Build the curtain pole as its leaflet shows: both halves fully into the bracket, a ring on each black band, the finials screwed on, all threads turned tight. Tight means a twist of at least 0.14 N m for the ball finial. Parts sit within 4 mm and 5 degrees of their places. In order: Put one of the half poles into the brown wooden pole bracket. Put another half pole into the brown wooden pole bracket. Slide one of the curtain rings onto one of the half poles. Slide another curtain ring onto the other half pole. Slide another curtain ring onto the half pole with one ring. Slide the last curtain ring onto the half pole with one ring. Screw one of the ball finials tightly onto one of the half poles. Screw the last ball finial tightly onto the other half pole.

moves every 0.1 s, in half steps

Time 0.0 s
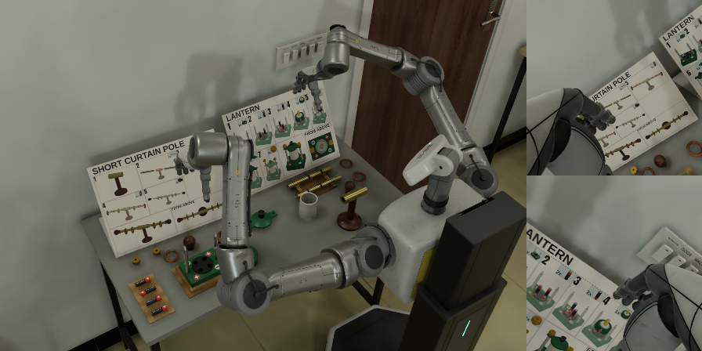C543 R538779642500600500450500587104t509490633i525612635m507613635r489613631e631756641 L457764526500600500550500413104t509510633i525388635m507387635r489387631e489779450

R504498499 L504498499
R503496500 L504494499
R503488500e497492500 L503486500e498488501
R503476497e497480500 L503476500e500478500
R504466499e497468500 L504466499e502466499
R504458499e496462498 L503458497e500460500
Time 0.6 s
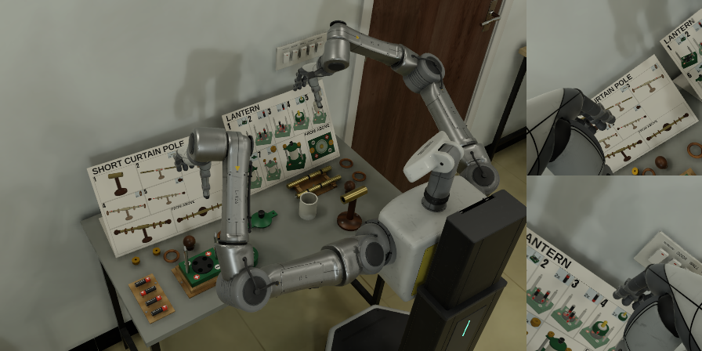C543 R538775642500600500450500587104t509490633i525612635m507613635r489613631e631752641 L457760526500600500550500413104t509510633i525388635m507387635r489387631e489775450

R503448500e495456497 L504448499e499454506
R502446499e495454497 L503444500e498452507
R503448497e496454498 L504446499e498452504
R504452499e497456500 L503452497e500454500
R504454499e497458500 L503456497e500456500
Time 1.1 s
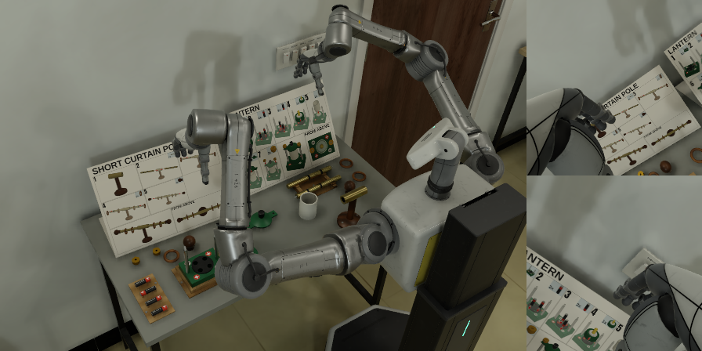C543 R538762642500600500450500587104t509490633i525612635m507613635r489613631e630740641 L457747526500600500550500413104t509510633i525388635m507387635r489387631e489763451

R504454499e496458498 L503454500e498456501
R502454499e496456498 L503452500e500454503
R503456500e497458500 L504456499e500456500
R504454499e497458500 L504454499e500456500
R504456499e497460500 L504456499e500456500
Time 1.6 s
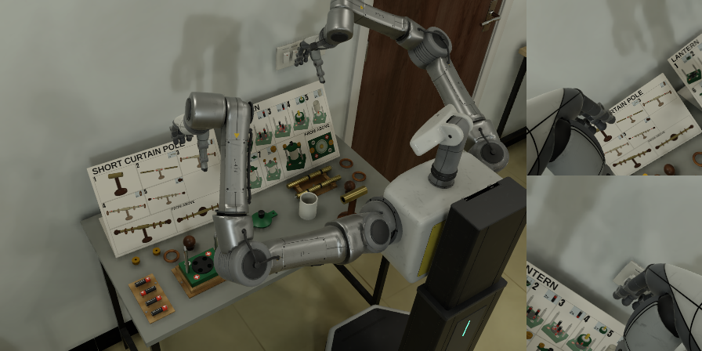C543 R538750642500600500450500587104t509490633i525612635m507613635r489613631e630729641 L457736526500600500550500413104t509510633i525388635m507387635r489387631e489752451

R503456497e496458498 L504454499e498456501
R504456499e496458498 L504454499e500456500
R504456499e497460500 L503456500e500458500
R504458499e496460501 L503458500e500458500
R502456499e494458499 L504454499e500456500
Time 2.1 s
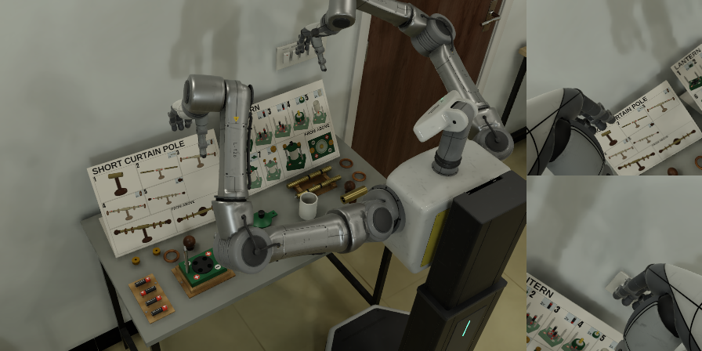C543 R538740642500600500450500587104t509490633i525612635m507613635r489613631e631718641 L457725526500600500550500413104t509510633i525388635m507387635r489387631e489741451

R502454499e496456498 L503452497e500454500
R504452499e496456498 L503452497e498456501
R504452499e497456500 L504452499e498454501
R504454499e496458501 L504454499e500454500
R504462499e497460503 L504460499e502458496
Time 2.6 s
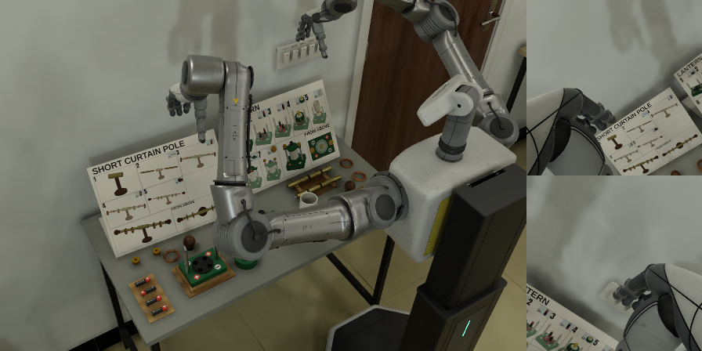C543 R538728642500600500450500587104t509490633i525612635m507613635r489613631e631706641 L457713526500600500550500413104t509510633i525388635m507387635r489387631e489729451

R504470499e497468503 L504470499e502466493
R503480500e497480503 L504482499e502478496
hold
L503494500
R504498499
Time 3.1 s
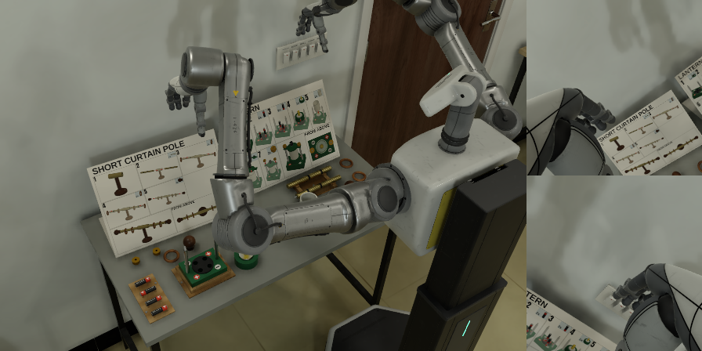C543 R538724642500600500450500587104t509490633i525612635m507613635r489613631e631701641 L457709526500600500550500414104t509510633i525388635m507387635r489387631e489724450

hold
hold
B499501500
B495506501
B489515501
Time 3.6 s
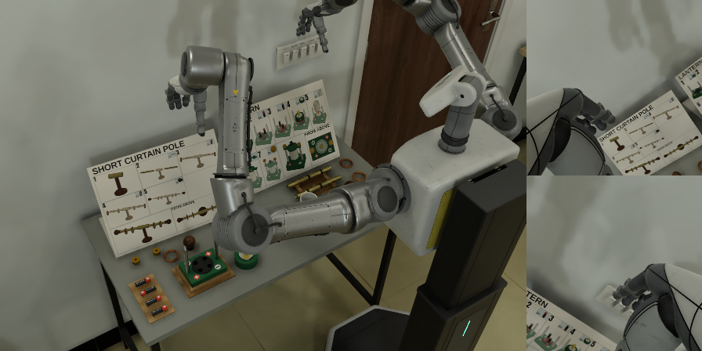C543 R538724642500600500450500586104t509490633i525612635m507613635r489613631e630701640 L457709526500600500550500414104t509510633i525388635m507387635r489387631e489724449

B482525502
B475534503
B468541504
B464547505
B461552505
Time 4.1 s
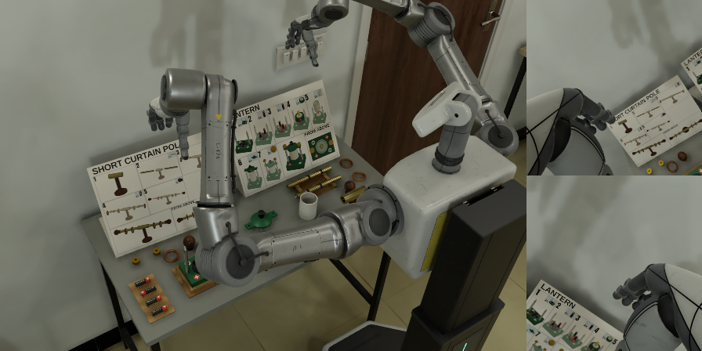C543 R527724619500600500449500586104t509490633i525612635m507613635r489613631e620701620 L448709502500600500551500414104t509510633i525388635m507387635r489387631e481724426

B459555505
B458555505
B459554506
B461551506
B465546505
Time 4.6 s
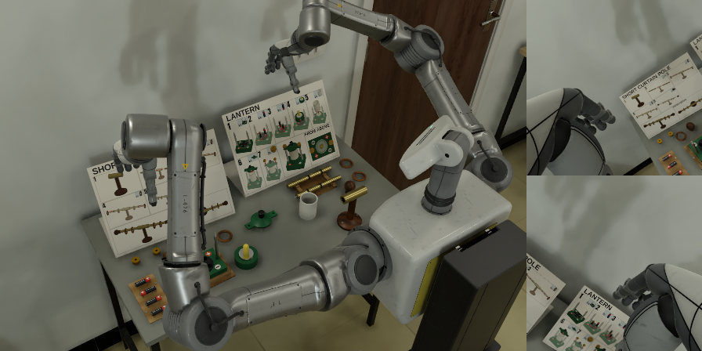C543 R512724585500600500447500585104t509490633i525612635m507613635r489613631e605701588 L435709466500600500553500415104t509510633i525388635m507387635r489387631e469724392

B470540504
B476533503
B483523502
B490513501
hold
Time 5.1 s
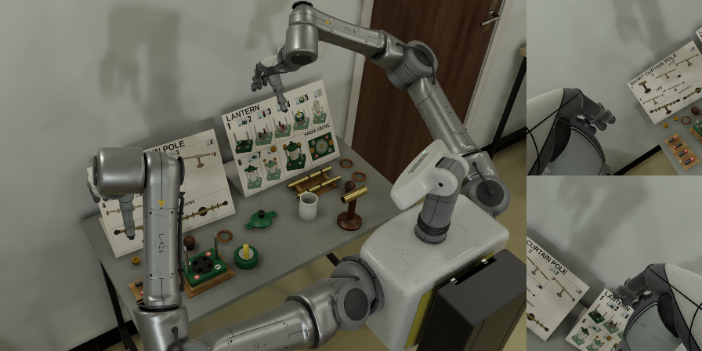C543 R503724566501600500446500584104t509490633i525612635m507613635r489613631e597701571 L428709447500600500554500416104t509510633i525388635m507387635r489387631e463724374

hold
hold
hold
hold
hold
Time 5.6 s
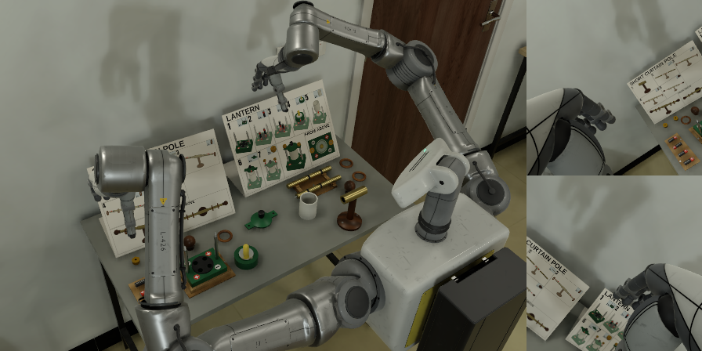C543 R504724567500600500446500584104t509490633i525612635m507613635r489613631e597701570 L428709448500600500554500416104t509510633i525388635m507387635r489387631e463724373

hold
hold
E499500
R504498499 L504498499 E483500
E454500
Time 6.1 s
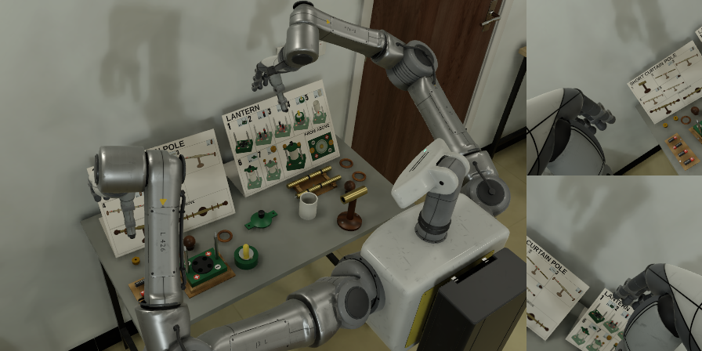C543 R504724567500600500446500584104t509490633i525612635m507613635r489613631e597701570 L428709448500600500554500416104t509510633i525388635m507387635r489387631e463724373

E422500
R503498497 E401499
E401499
E423499
hold
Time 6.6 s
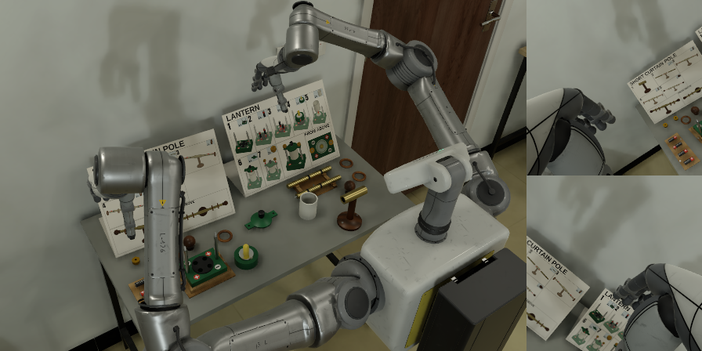C543 R504724567500600500446500584104t509490633i525612635m507613635r489613631e597701570 L428709448500600500554500416104t509510633i525388635m507387635r489387631e463724373

hold
hold
hold
hold
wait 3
R502502496496500505500
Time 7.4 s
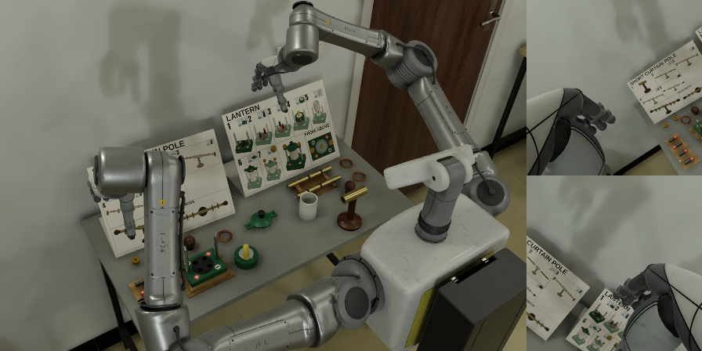C543 R504724567500600500446500584104t509490633i525612635m507613635r489613631e597701570 L428709448500600500554500416104t509510633i525388635m507387635r489387631e463724373

R496506490487500510500
R493512482479502515500e503518512
R488516473469504522500e510524517
R486518466459506526500e516534524
R486512457445508531500e520544530
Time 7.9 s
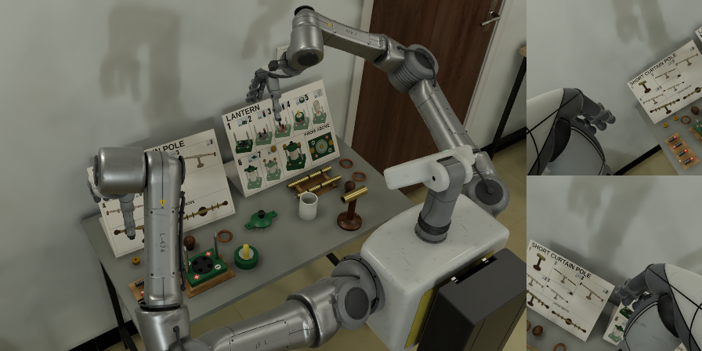C543 R499728559483595475448513584104t509490633i525612635m506613635r489613631e599706574 L428709448500600500554500416104t509510633i525388635m507387635r489387631e463724373

R485504453432512536500e526552535
R489490450419518537500e529564538
R497474451406522536500e536572539
R504456460392528535500e540580539
R513438475378532531500e549588538
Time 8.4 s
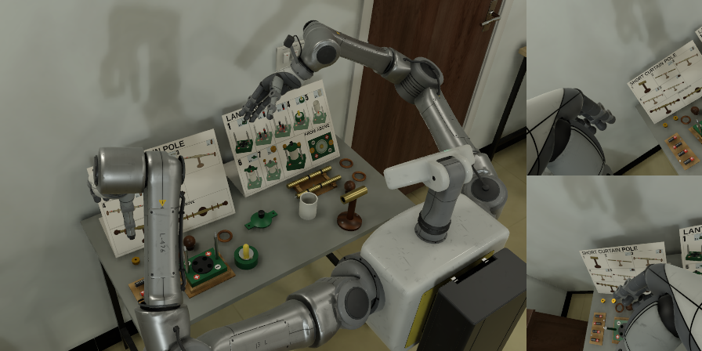C543 R495720545448541425453559565104t509490633i525612635m506613635r489613631e608722583 L428709448500600500554500416104t509510633i525388635m507387635r489387631e463724373

R524418499364534525500e557590535
R538408533353534518500e567592531
R550406571341534511500e570600525
R560416610333532505500e573600518
R571438645324528501500e580602512
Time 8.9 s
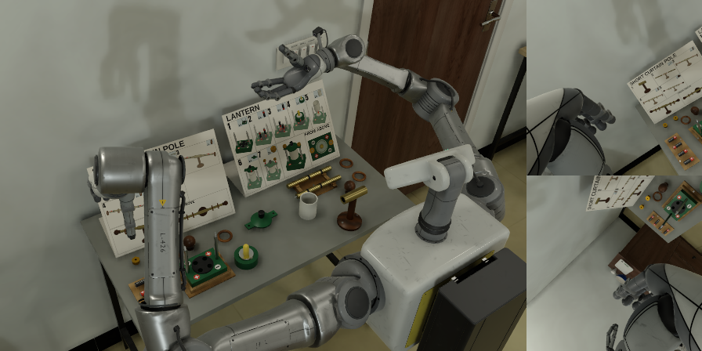C543 R505694563426444463452582471104t509490633i525612635m506613635r489613631e626743590 L428709448500600500554500416104t509510633i525388635m507387635r489387631e463724373

R580468675316524498500e585600504
R590506692312520498500e587598495
R597540691314514499500e588590487
R605564673316506502500e593576481
R611566634325500508500
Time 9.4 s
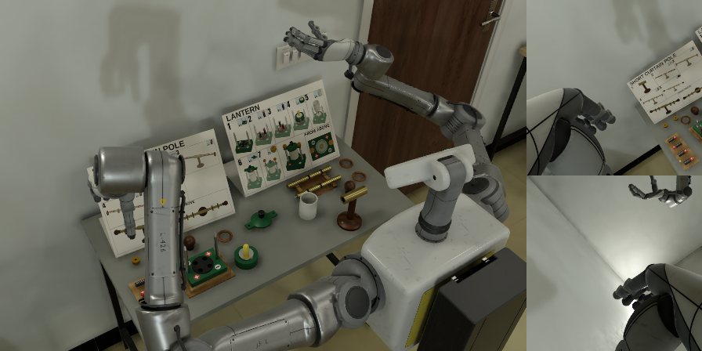C543 R528702613425475562445470422104t509490633i525612635m506613635r489613631e650763588 L428709448500600500554500416104t509510633i525388635m507387635r489387631e463724373

R613554592336494513500
R617530556347492518500
R619516533363498516500
R620522525381508508500
R617556532396524495500e596466458
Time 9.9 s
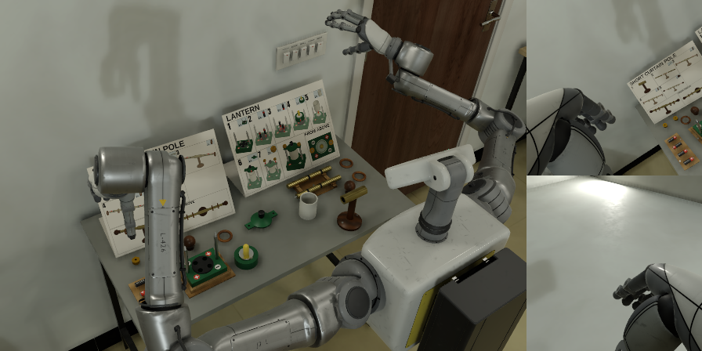C543 R558713625424542549454411505104t509490633i525612635m506613635r489613631e677762580 L428709448500600500554500416104t509510633i525388635m507387635r489387631e463724373

R613604541412536478500e587476454
R609642540425540462500e573480457
R609656529438538452500e563478459
R608652511446534449500e552476464
R607634493452530449500e545474467
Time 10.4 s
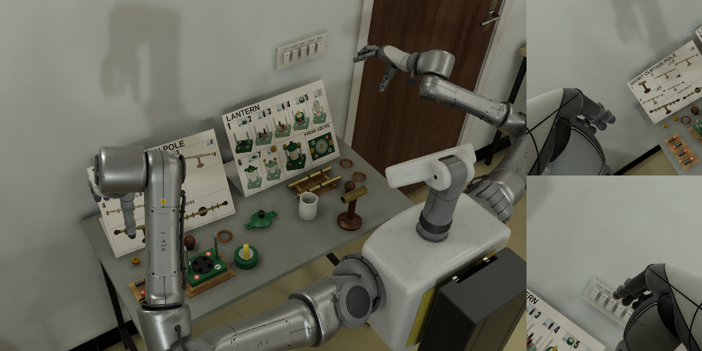C543 R584747631455584532444446562104t509490633i525612635m506613635r489613631e695757569 L428709448500600500554500416104t509510633i525388635m507387635r489387631e463724373

R603616478458526452500e536472472
R595596471462520456500e528474479
R583578468468516463500e524476480
R570558469474512469500e513478484
R556544471479510474500e510486491
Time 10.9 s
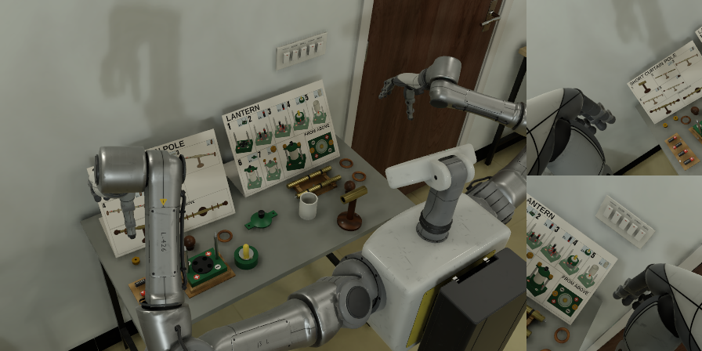C543 R609773623492600506446491583104t509490633i525612635m506613635r489613631e703751562 L428709448500600500554500416104t509510633i525388635m507387635r489387631e463724373

R540530478484506480500e504490495
R523514486490504487500e503492499 L501498498
R512506492e497502503
Re499500502
hold
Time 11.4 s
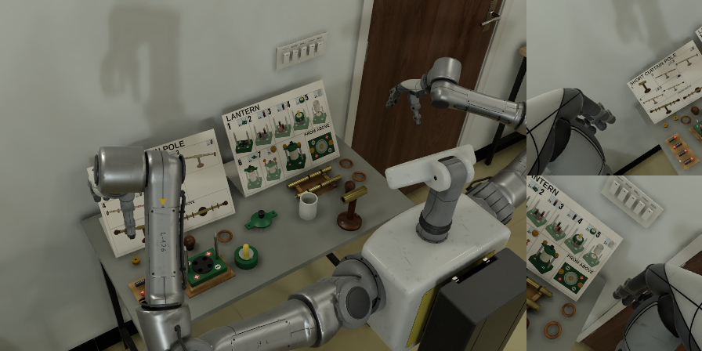C543 R613777620500600500447500585104t509490633i525612635m506613635r489613631e704750561 L428709448500600500554500416104t509510633i525388635m507387635r489387631e463724373

R503496499
hold
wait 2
R503498497
hold
hold
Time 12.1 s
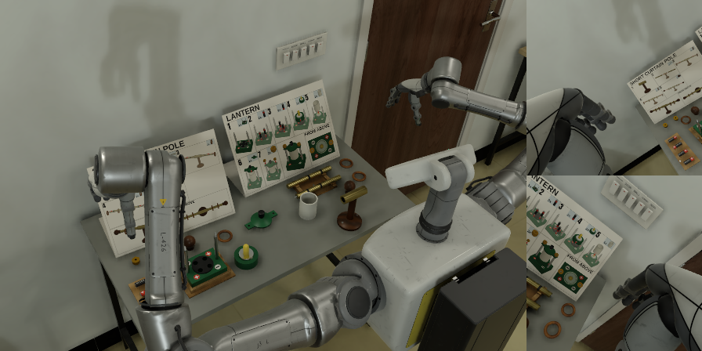C543 R613776620500600500447500585104t509490633i525612635m506613635r489613631e704749561 L428709448500600500554500416104t509510633i525388635m507387635r489387631e463724373

hold
hold
B496493491
B490480476
R509498499 B484470463
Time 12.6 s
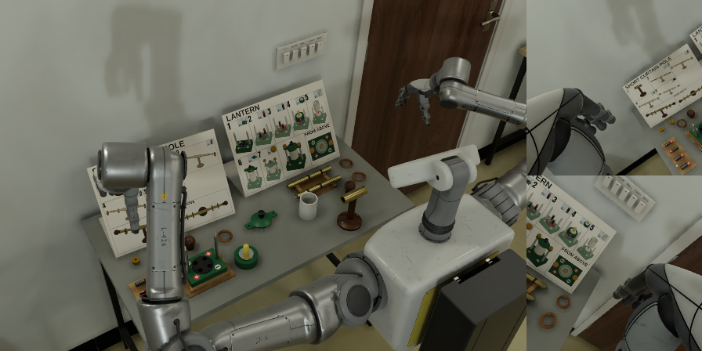C543 R625776619501600500451500587104t509490633i525612635m506613635r489613631e712749558 L432710455501600500550500413104t509510633i525388635m507387635r489387631e465724377

B484469462
B488478472
hold
hold
hold
